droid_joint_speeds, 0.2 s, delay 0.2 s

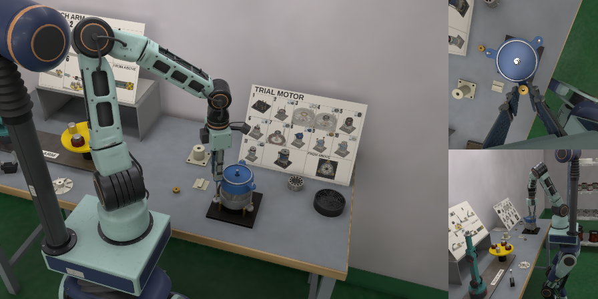R joints -47 28 -93 131 35 55 -10, 307 -174 175, 1 0 -100, -84 -54 -1, 23. Torso joints 385. Base. Camera -639 -455 1057, 75 21 -63, 29 -96 3

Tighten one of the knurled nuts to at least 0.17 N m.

[0.13, 0.63, -0.23, -0.01, 0.50, 0.47, 1.57, 0.90, -0.001, 0.000, 0.000, 0.00]
